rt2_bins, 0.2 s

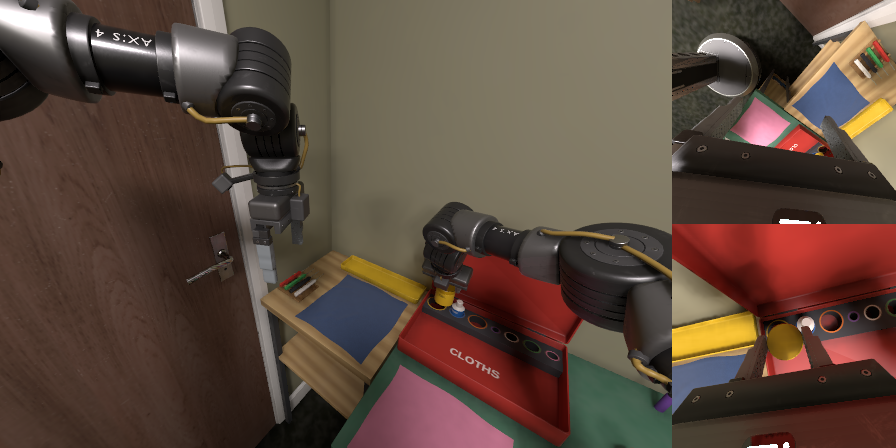R 755 -165 138, 51 -25 -82, -44 -90 0, 48. L 484 191 363, 0 0 -100, 100 0 0, 110. Base. Camera 140 21 612, 87 20 -45, 22 -98 0

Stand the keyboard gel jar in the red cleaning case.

0 134 137 112 128 128 128 155 128 128 128 128 128 128 0 128 128 128
